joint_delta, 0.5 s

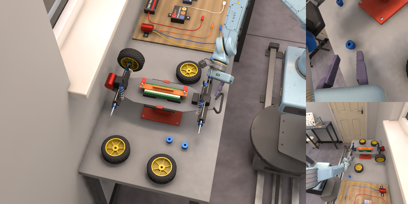R joints 20 52 43 127 108 27 7, 485 250 45, 18 82 -54, 87 -39 -29, 38. Torso joints 493. Base. Camera 463 1164 1301, 15 -53 -83, -97 -25 -2

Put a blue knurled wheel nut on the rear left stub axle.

R425524463466555524457500 B500500500
